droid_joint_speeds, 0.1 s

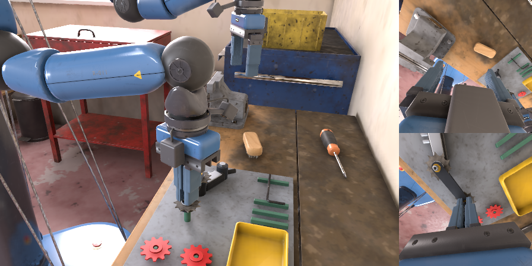R joints 12 5 95 0 -100 114, 460 -299 866, 0 0 -100, 80 -60 0, 7. L joints -19 31 83 0 -113 35, 575 47 1002, 0 0 -100, 29 -96 0, 94. Torso joints 764. Base. Camera 491 -740 1202, -3 90 -45, 100 4 2

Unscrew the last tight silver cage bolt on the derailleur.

[0.02, -0.02, 0.02, 0.04, 0.00, -2.29, 1.00, 0.00, 0.00, 0.00, 0.00, 0.00, 0.00, 0.00, 0.000, 0.000, 0.000, 0.00]
